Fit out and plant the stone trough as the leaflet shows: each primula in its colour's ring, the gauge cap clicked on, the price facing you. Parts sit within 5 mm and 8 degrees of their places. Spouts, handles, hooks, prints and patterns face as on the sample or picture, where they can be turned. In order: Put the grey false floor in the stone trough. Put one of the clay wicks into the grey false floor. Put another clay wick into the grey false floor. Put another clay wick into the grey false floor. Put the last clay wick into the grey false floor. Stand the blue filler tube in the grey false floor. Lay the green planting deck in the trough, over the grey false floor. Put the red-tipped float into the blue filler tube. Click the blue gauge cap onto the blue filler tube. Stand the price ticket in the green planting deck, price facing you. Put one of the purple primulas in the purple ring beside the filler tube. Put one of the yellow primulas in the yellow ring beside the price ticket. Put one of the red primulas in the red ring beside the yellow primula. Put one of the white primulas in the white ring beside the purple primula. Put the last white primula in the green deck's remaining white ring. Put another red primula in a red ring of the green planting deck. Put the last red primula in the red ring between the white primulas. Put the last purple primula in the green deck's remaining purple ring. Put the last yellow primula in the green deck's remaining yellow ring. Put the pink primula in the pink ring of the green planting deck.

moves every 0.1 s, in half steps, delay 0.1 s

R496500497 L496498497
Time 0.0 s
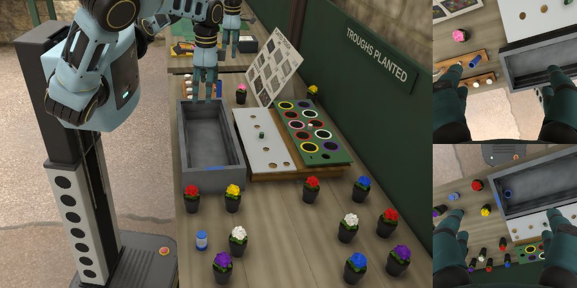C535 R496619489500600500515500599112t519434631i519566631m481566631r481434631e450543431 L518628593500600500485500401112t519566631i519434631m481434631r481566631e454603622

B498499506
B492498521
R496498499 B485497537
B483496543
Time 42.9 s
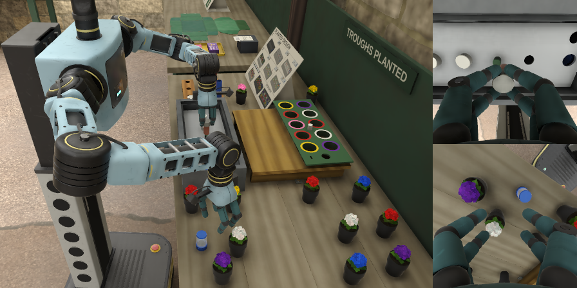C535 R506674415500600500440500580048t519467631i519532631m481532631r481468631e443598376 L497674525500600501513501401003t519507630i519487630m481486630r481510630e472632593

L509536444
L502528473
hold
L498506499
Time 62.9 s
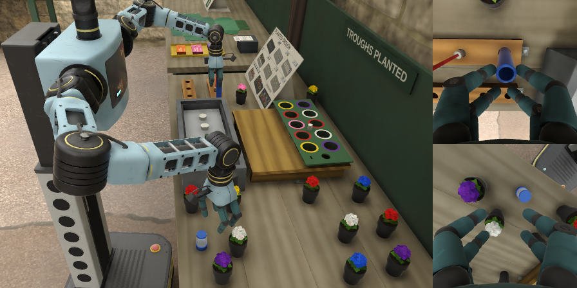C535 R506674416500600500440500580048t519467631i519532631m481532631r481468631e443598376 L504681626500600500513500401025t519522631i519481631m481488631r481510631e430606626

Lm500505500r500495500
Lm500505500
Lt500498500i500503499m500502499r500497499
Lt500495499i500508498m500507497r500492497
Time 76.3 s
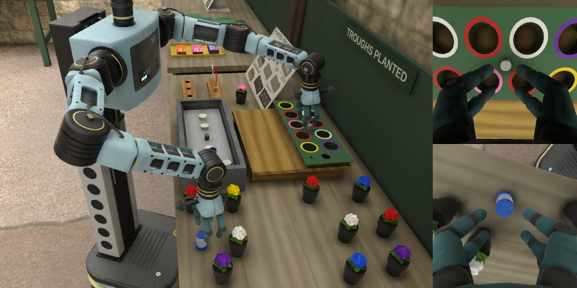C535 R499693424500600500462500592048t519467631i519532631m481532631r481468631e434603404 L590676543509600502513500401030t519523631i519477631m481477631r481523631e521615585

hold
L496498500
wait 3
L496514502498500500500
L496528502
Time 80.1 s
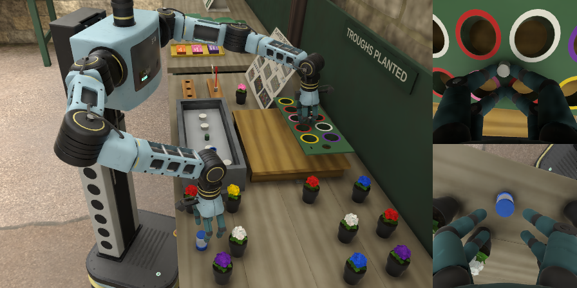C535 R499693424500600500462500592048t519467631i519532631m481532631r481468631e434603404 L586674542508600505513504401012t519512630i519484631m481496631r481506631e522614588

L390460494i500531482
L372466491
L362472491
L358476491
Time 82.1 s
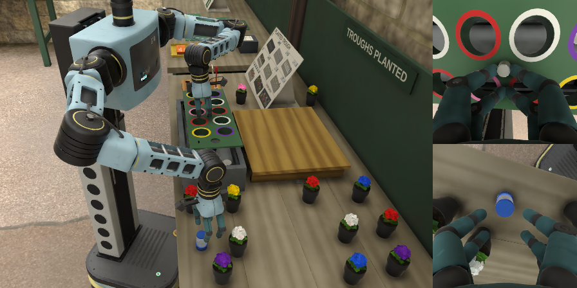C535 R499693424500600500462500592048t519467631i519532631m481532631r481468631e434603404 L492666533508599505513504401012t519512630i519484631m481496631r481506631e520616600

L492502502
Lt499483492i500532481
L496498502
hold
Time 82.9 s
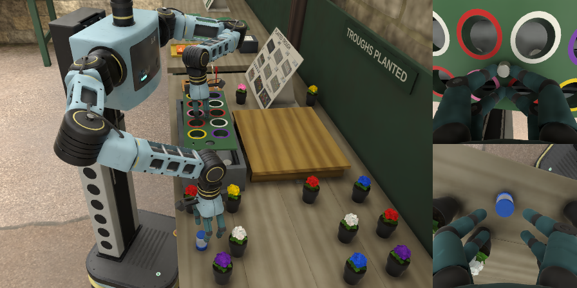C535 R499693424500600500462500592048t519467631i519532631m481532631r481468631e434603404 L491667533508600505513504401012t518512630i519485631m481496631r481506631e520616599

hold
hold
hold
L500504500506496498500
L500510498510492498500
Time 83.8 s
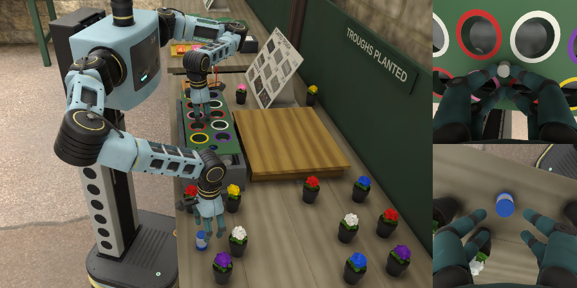C535 R499693424500600500462500592048t519467631i519532631m481532631r481468631e434603404 L492670533508599511517509402012t518512630i519485631m481496631r481506631e520617596

hold
L498508502
hold
hold
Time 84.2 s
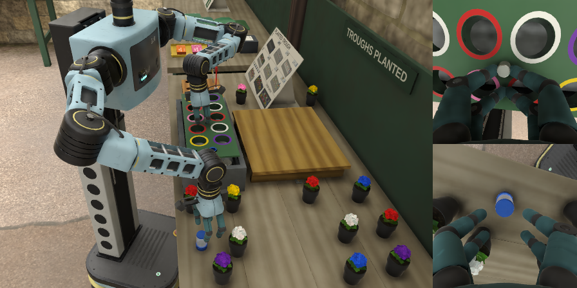C535 R499693424500600500462500592048t519467631i519532631m481532631r481468631e434603404 L492672533508599511517509402012t518512630i519485631m481496631r481506631e520618596

Lt501483492i499532480
hold
L498498502
L498508502
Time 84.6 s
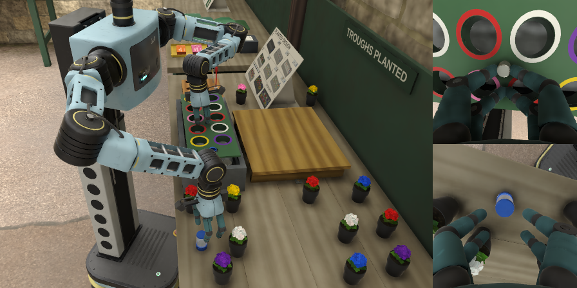C535 R499693424500600500462500592048t519467631i519532631m481532631r481468631e434603404 L492672533508599510517509402011t519512630i519485631m481496631r481506631e520618596

L498518500502500500500
L498526500
L498530500
L498532502
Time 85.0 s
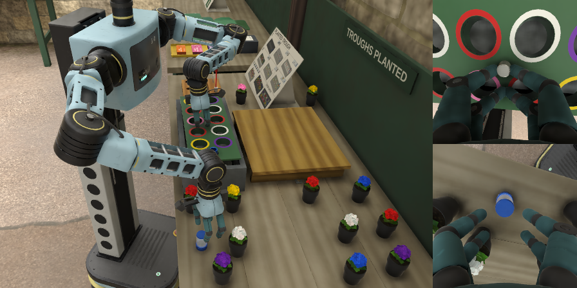C535 R499693424500600500462500592048t519467631i519532631m481532631r481468631e434603404 L492677533508599511517510402011t519512630i519485631m481496631r481506631e519620596

L498532502
L498530502
L498526502
L498526502
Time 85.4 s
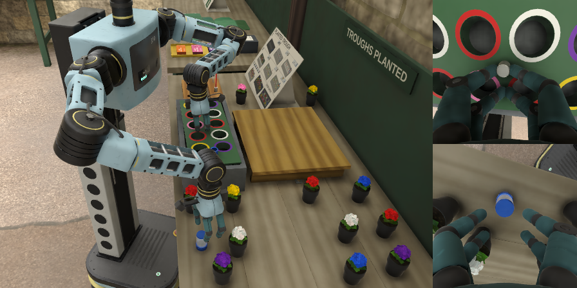C535 R499693424500600500462500592048t519467631i519532631m481532631r481468631e434603404 L492680533508599511517510402011t519512630i519484631m481496631r481505630e519622596

Lt499481491i500531483
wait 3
L498524504
hold
L498514504
L498498504
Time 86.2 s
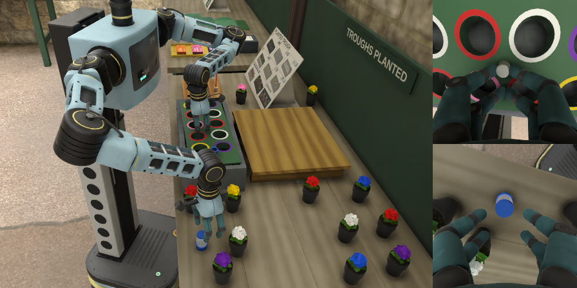C535 R499693424500600500462500592048t519467631i519532631m481532631r481468631e435603404 L492680533507599511517510402011t519511629i519484631m481496630r481505629e519622596

L498490504
L498490504500504500500
L496490504500506500500
hold
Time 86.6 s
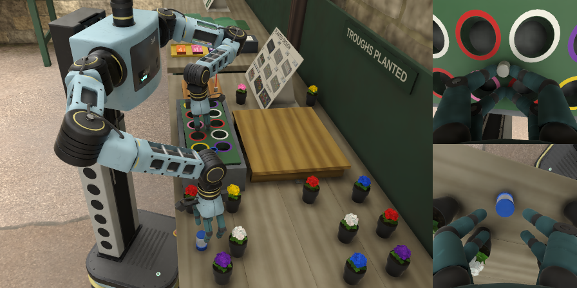C535 R499693424500600500462500592048t519467631i519532631m481532631r481468631e434603404 L492679533507599511515510402011t518512630i519484631m481496630r481506630e519622596

hold
hold
hold
hold
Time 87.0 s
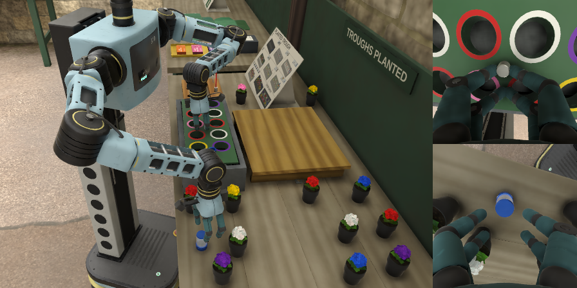C535 R499693424500600500462500592048t519467631i519532631m481532631r481468631e434603404 L492679533507599511514510402011t518512630i519484631m481496630r481506630e519621596

hold
L500498502
L500498500502498498500
hold
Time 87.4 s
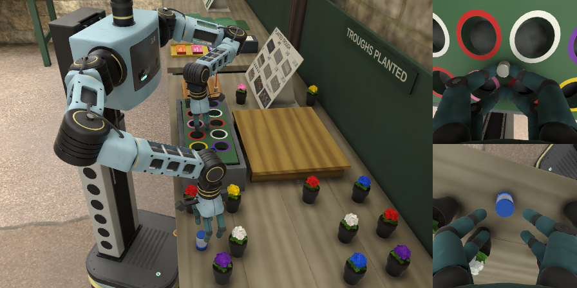C535 R499693424500600500462500592048t519467631i519532631m481532631r481468631e434603404 L492679533508599511515510402011t518512630i519484631m481496630r481506630e519621596

L500498500502496498500
hold
L498498502
hold
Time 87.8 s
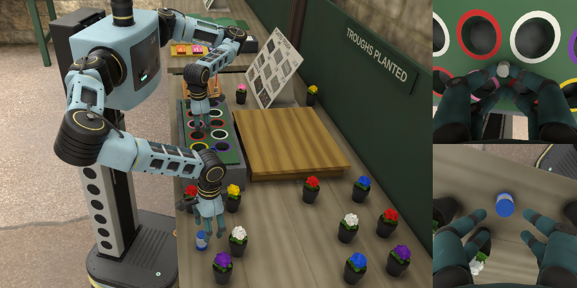C535 R499693424500600500462500592048t519467631i519532631m481532631r481468631e434603404 L492679533508599512516511402011t518512630i519484631m481496630r481506630e519621595

hold
L498498502500500498500
L496500502
L496504502
L498510502
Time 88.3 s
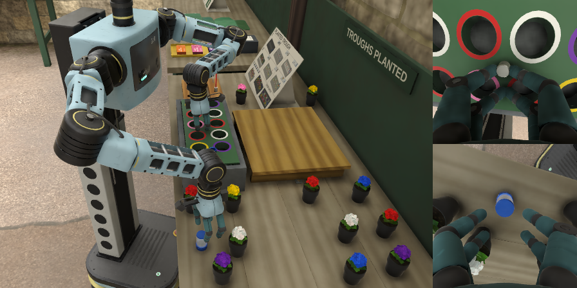C535 R499693424500600500462500592048t519467631i519532631m481532631r481468631e434603404 L492680533508599512516511402011t518512630i519484631m481496630r481506630e519622595

L498518502
L498522502
L498518504
hold
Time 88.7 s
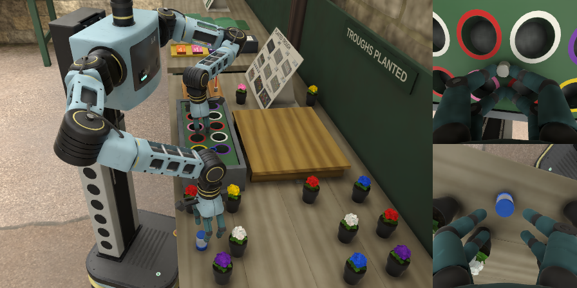C535 R499693424500600500462500592048t519467631i519532631m481532631r481468631e434603404 L492683533508599512516511402011t518512630i519484631m481496630r481506630e519623595

hold
L498500502
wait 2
L498502502t500491496i500517493m500515492r500485492
Lt500501500i500501500m500501500r500501500
Lt500502500i500498500m500498500r500502500
Lt500504500i500496500m500497500r500504500
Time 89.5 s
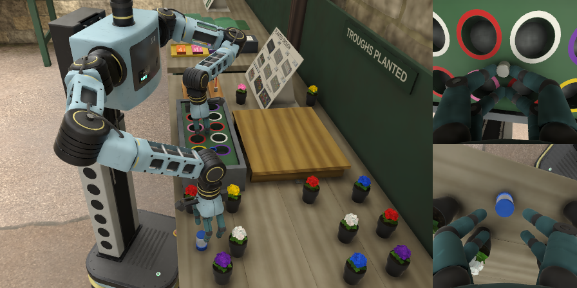C535 R499693424500600500462500592048t519467631i519532631m481532631r481468631e434603404 L492683533508599512516511402014t518513630i519483631m481494631r481506630e519623595

Lt500510500i500490499m500485499r500515500
Lt500511501m500485500r500519501
Lt500506501i500496500m500486500r500519502
Li500502500m500493500r500507501
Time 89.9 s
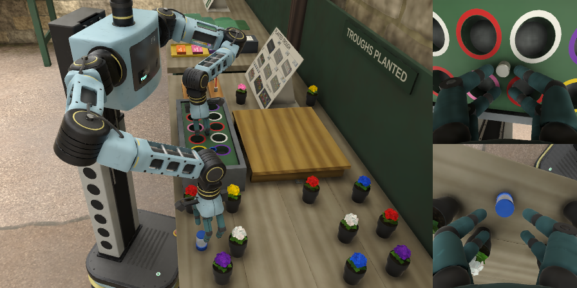C535 R499693424500600500462500592048t519467631i519532631m481532631r481468631e434603404 L492684533509599512516511402030t518522630i519475631m481484631r481517630e519623595

Lr500501500
L500498502i500502500r500498500
L500492502t501500500
L500484502
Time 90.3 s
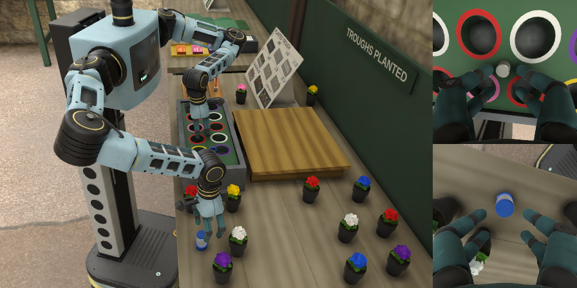C535 R499693424500600500462500592048t519467631i519532631m481532631r481468631e434603404 L492684533509599512516511402030t518523631i519477631m481477631r481524631e519623595

L502466506
L507444514
L523434535498500502500
L544438566
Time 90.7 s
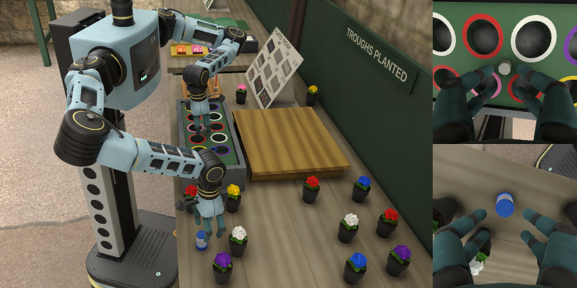C535 R499693424500600500462500592048t519467631i519532631m481532631r481468631e434603404 L493677534509599512516510402030t519523631i519477631m481477631r481523631e519620598

L563450592498500502500
L574464611498500502500
L578476617498502502500
L579484621498502502500
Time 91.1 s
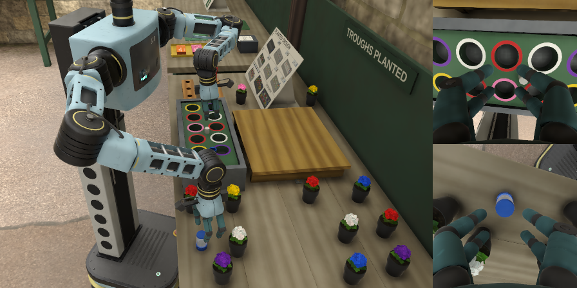C535 R499693424500600500462500592048t519467631i519532631m481532631r481468631e434603404 L503670548507599510516509402030t519523631i519477631m481477631r481523631e512613620

L577488623498502502500
L571488627498500502500
L563488630498500502500
L551488636496500502500
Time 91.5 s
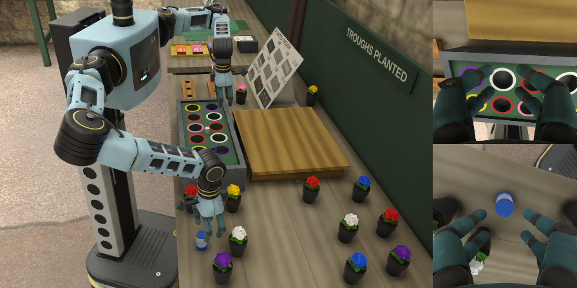C535 R499693424500600500462500592048t519467631i519532631m481532631r481468631e434603404 L515668567505600508515507401030t519523631i519477631m481477631r481523631e495608640

L539490640
L525490643498502502500
L511488645498502502500
L494488646498502502500e365478537
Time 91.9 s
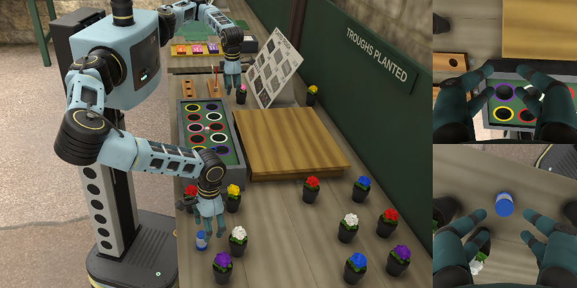C535 R499693424500600500462500592048t519467631i519532631m481532631r481468631e434603404 L522666589504600506515505401030t519523631i519477631m481477631r481523631e474603650

L481488643498500502500e363484525
L467490641496500502500
L455490636
L445490634498502502500
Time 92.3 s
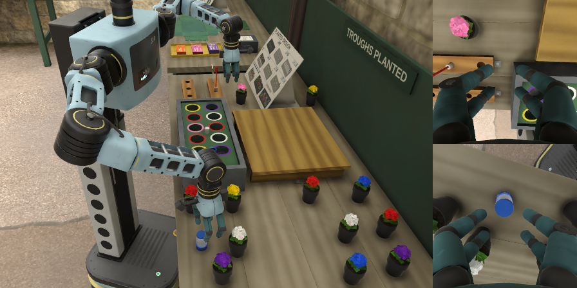C535 R499693424500600500462500592048t519467631i519532631m481532631r481468631e434603404 L519664613503600503514503401030t519523631i519477631m481477631r481523631e451600653

L439492632498502502500
L435494630498502504500e395488476
L435502626e407498474
L437510620498502504500
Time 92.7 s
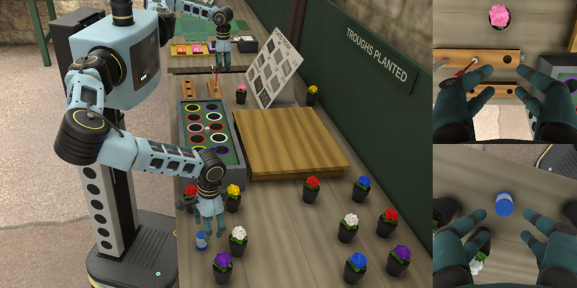C535 R499693424500600500462500592048t519467631i519532631m481532631r481468631e434603404 L509663634502600501513501401030t519523631i519477631m481477631r481523631e433598650

L446518600
L459526573
L474524543
L487516520
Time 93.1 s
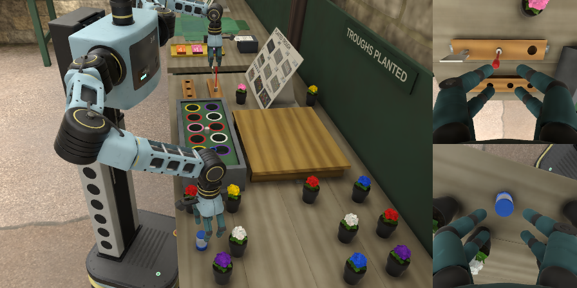C535 R499693425500600500462500592048t519467631i519532631m481532631r481468631e435603404 L501666649500600499513499401030t519523631i519477631m481477631r481523631e426598647

L494508508
hold
hold
hold
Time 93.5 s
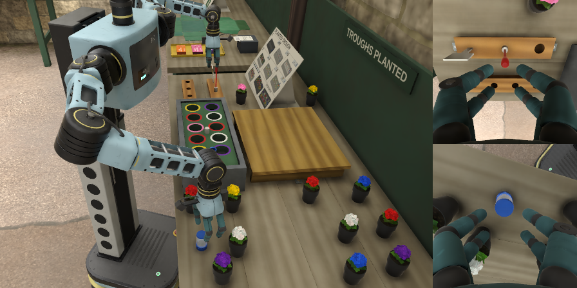C535 R499693425500600500462500592048t519467631i519532631m481532631r481468631e435603404 L501668651500600500513500401030t519523631i519477631m481477631r481523631e426598647

hold
hold
L498498498
hold
L498498498
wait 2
L498514500t499498499i500504499m500504499r500497499
L498528500t499490497i500516495m500516495r500485495
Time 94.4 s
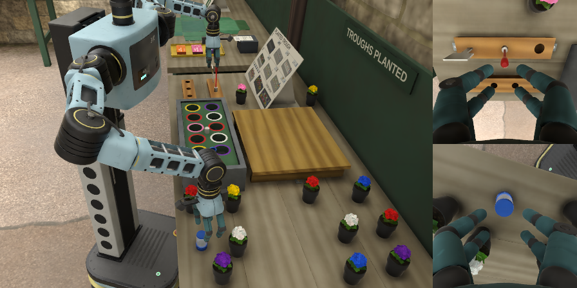C535 R499693425500600500462500592048t519467631i519532631m481532631r481468631e435603404 L501668651500600500513500401030t519523631i519477631m481477631r481523631e426598647

L498538500t500497500i500505499m500505499r500495499
L498538500t500489497i500516494m500516494r500483494
L498526500t500500501i500501501m500501501r500499501
L498514500t500503502i500493503m500493503r500506503
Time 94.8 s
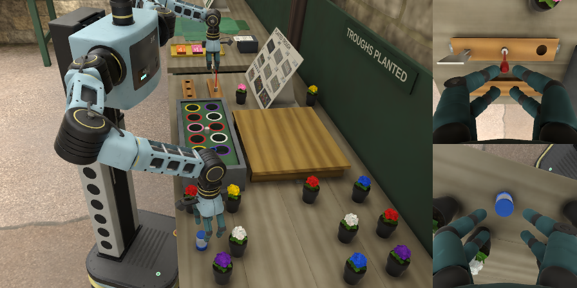C535 R499693425500600500462500592048t519467631i519532631m481532631r481468631e435603404 L501673651500600500513500401013t519516629i519487628m481487628r481513628e427598648

Lt500506503i500490504
hold
Lt500501500i500497501
hold
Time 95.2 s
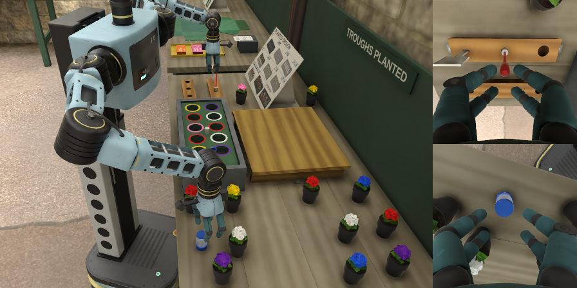C535 R499693425500600500462500592048t519467631i519532631m481532631r481468631e435603404 L501675651500600500513500401024t518520632i519480631m481481631r481518631e427598648

Lr500501500
hold
Lt500495500i500505500m500505500r500495500
Lr500495500
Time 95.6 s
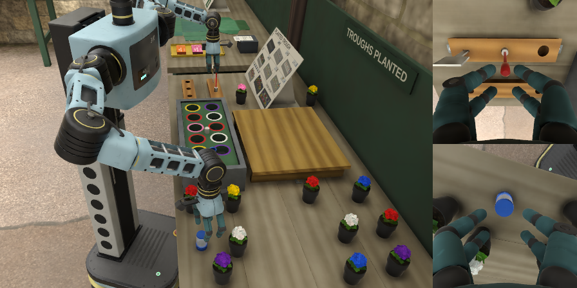C535 R499693424500600500462500592048t519467631i519532631m481532631r481468631e435603404 L501675651500600500513500401023t518519631i519480631m481481631r481519631e427598648

Lt500495500i500506500m500505500r500495500
Lt500495500i500506500m500505500r500495500
Lt500495500i500505500m500505500r500495500
Lt500497500i500503500m500505500r500495500
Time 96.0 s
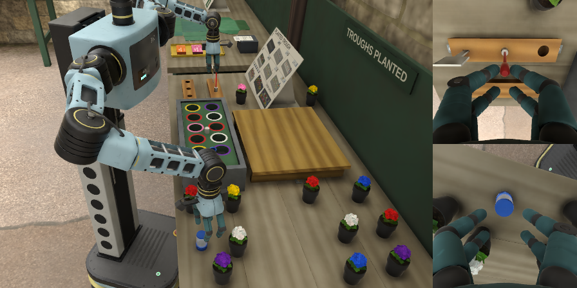C535 R499693425500600500462500592048t519467631i519532631m481532631r481468631e435603404 L501675651500600500513500401011t518513631i519486632m481487631r481513631e427598648

Lt500501500i500501499m500505500r500495500
Lm500505500r500495500
Li500501499m500505500r500495500
Lt500496499i500504499m500502499r500498499
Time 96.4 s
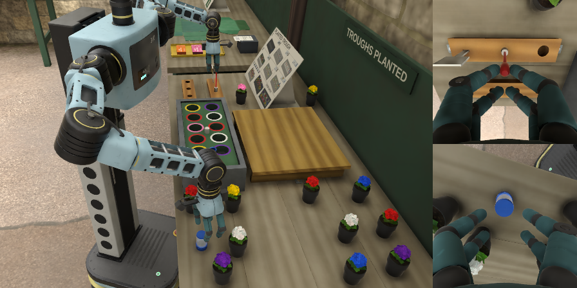C535 R499693424500600500462500592048t519467631i519532631m481532631r481468631e435603404 L501675651500600500513500401012t518514632i519486631m481492631r481507631e427598648

Lt500492497i500509497m500506496r500494496
Lt500490496i500514495m500511494r500489494
L498498500t500491496i500515494m500511494
L498486500e494506498
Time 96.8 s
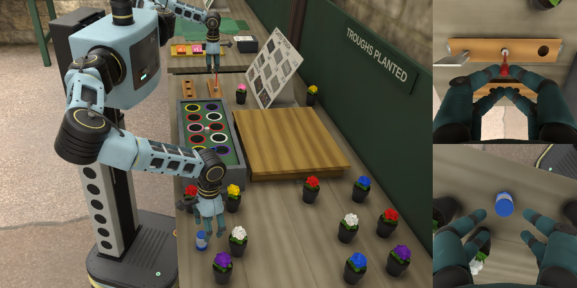C535 R499693425500600500462500592048t519467631i519532631m481532631r481468631e435603404 L501675651500600500513500401008t518512631i519488631m481494630r481506630e427598648

L498474500
L498458498
L500448490
L507446468
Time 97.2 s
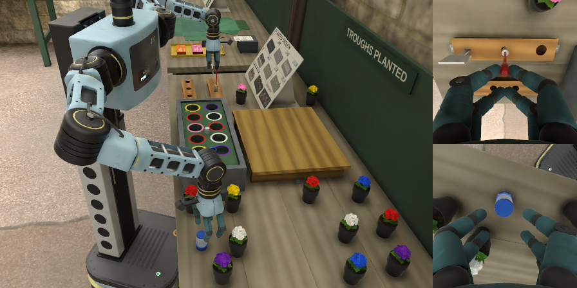C535 R499693425500600500462500592048t519467631i519532631m481532631r481468631e435603404 L501669650500600500513500401008t518511631i519488631m481494630r481506630e426598647

L516448443
L529452413e530502513
L536456391e551508518
L543460376e567510525
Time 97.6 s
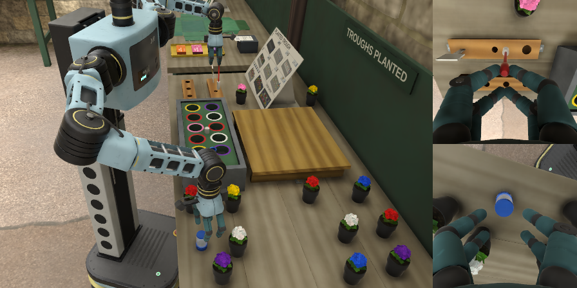C535 R499693424500600500462500592048t519467631i519532631m481532631r481468631e435603404 L505661638500600501513500401008t518511631i519488631m481494630r481506630e430597649

L543464370e585512525
L543468366498498500500
L543470364
L539472361
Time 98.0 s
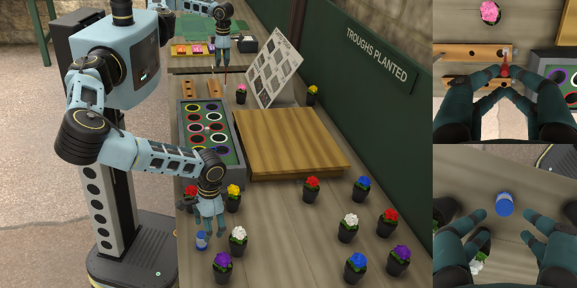C535 R499693424500600500462500592048t519467631i519532631m481532631r481468631e435603404 L513656617500600501513501401008t518511631i519488631m481494630r481506630e445599653

L535474361498500500500
L529474359
L525472357
L519472357
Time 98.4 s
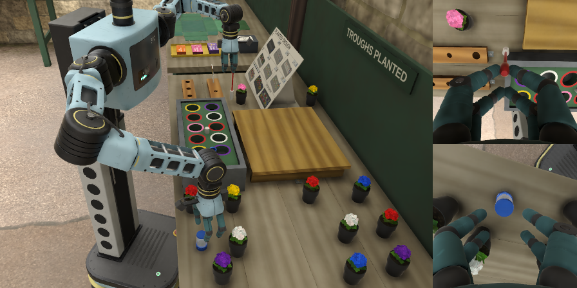C535 R499693425500600500462500592048t519467631i519532631m481532631r481468631e435603404 L518652595500600501513501401008t518511631i519488631m481494630r481506630e468601652

L513472356
L505472356
L497472356e641510415
L489470355e632502401
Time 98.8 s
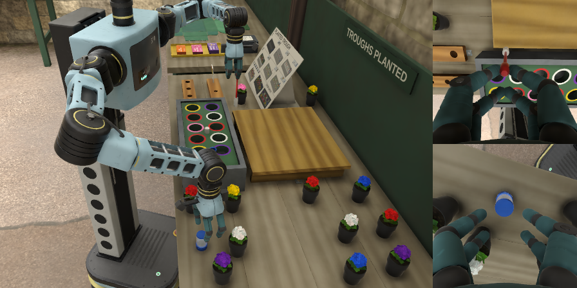C535 R499693424500600500462500592048t519467631i519532631m481532631r481468631e434603404 L520647571500600500513501401008t518511631i519488631m481494630r481506630e493604641

L483472355e622496389
L477472357e605490380
L471472359
L463472361
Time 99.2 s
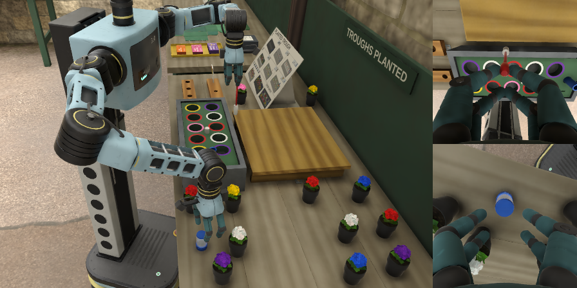C535 R499693424500600500462500592048t519467631i519532631m481532631r481468631e434603404 L518643548500600501513501401008t518511631i519488631m481494630r481506630e511603622

L457472362
L453474364
L449474366
L445476368e521468357
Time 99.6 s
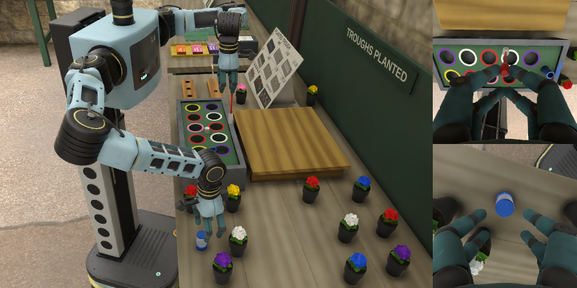C535 R499693424500600500462500592048t519467631i519532631m481532631r481468631e435603404 L512639528500600501513501401008t518511631i519488631m481494630r481506630e519601605

L443478368e507452364
L445484372e495452370
L449488378
L456498394
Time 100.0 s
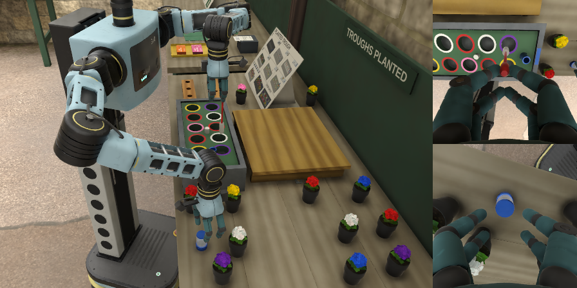C535 R499693424500600500462500592048t519467631i519532631m481532631r481468631e434603404 L502635504500600501513501401008t518511631i519488631m481494630r481506630e521593577

L463504413
L476514441
L485518463
L493514484
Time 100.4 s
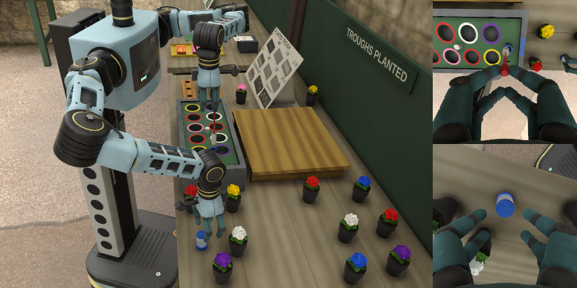C535 R499693424500600500462500592048t519467631i519532631m481532631r481468631e434603404 L497637492500600501513501401008t518511631i519488631m481494630r481506630e519592565

L496508494
hold
hold
hold
hold
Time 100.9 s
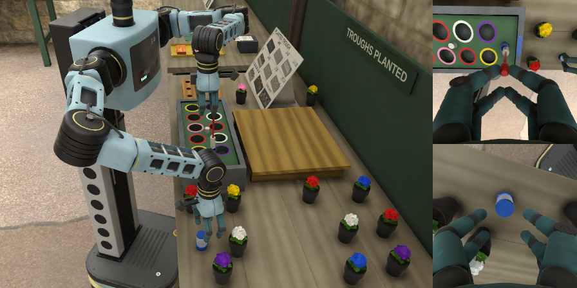C535 R499693424500600500462500592048t519467631i519532631m481532631r481468631e434603404 L497638491500600500513500401008t518511631i519488631m481494630r481506630e518593564

hold
L500498506
hold
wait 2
L498500504
